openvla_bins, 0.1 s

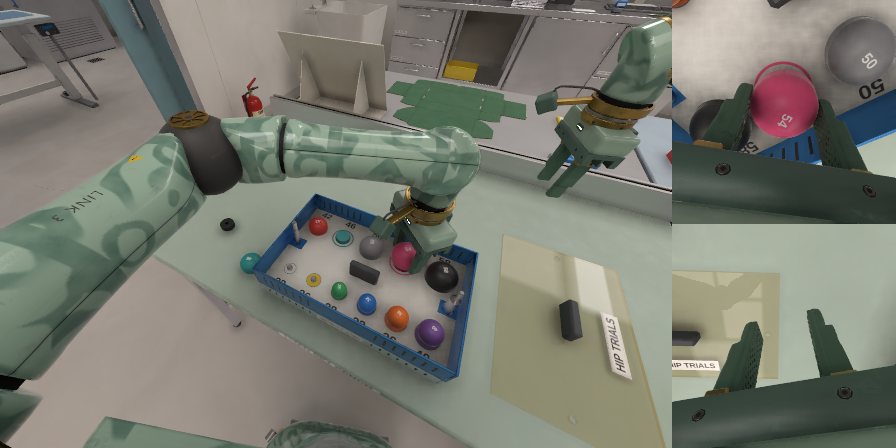R 408 -79 455, 1 65 76, 21 -75 63, 40. L 135 58 456, 0 64 76, -30 -73 61, 53. Base. Camera 457, 0 -65 -76

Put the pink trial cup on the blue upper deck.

128 128 128 128 128 128 92 128 131 130 128 128 128 99 128 128 128
